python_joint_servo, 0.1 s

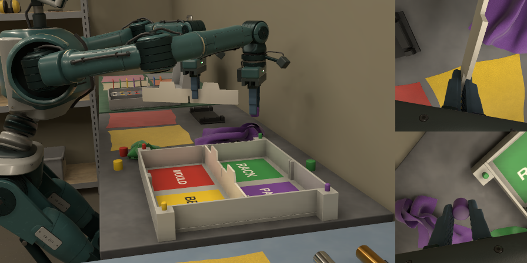R joints 99 31 -93 57 -84 95 -124, 599 -252 125, 0 1 -100, -50 -87 -1, 23. L joints 101 14 -93 80 101 -93 37, 489 23 126, 0 1 -100, -48 -87 -1, 3. Torso joints 307. Base. Camera 199 -1479 401, 18 95 -25, 98 -20 -4
right.servo_j([1.725, 0.536, -1.624, 0.998, -1.463, 1.660, -2.156])
right.gripper.move(0.023)
left.servo_j([1.767, 0.251, -1.619, 1.404, 1.758, -1.616, 0.645])
left.gripper.move(0.003)
torso.move(0.307)
base.move(0.000, 0.000, 0.000)

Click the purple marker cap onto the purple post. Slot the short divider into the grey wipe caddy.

right.servo_j([1.726, 0.537, -1.624, 1.001, -1.462, 1.660, -2.154])
right.gripper.move(0.000)
left.servo_j([1.768, 0.190, -1.616, 1.382, 1.763, -1.608, 0.827])
left.gripper.move(0.000)
